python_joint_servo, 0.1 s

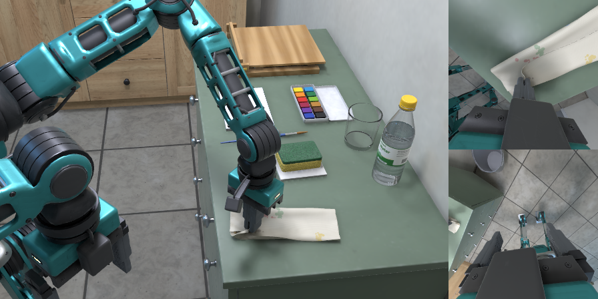R joints 109 3 -87 81 -71 97 -100, 405 63 1047, 0 0 -100, 0 -100 0, 94. L joints -40 124 8 100 114 -52 105, 407 429 846, 0 0 -100, 100 -2 0, 2. Torso joints 144. Camera 754 -111 1571, -47 60 -64, 78 62 1
right.servo_j([1.909, 0.051, -1.514, 1.422, -1.246, 1.689, -1.741])
right.gripper.move(0.094)
left.servo_j([-0.699, 2.156, 0.138, 1.746, 1.990, -0.910, 1.829])
left.gripper.move(0.002)
torso.move(0.144)

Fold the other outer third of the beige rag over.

left.servo_j([-0.677, 2.155, 0.133, 1.751, 1.993, -0.925, 1.827])
left.gripper.move(0.004)
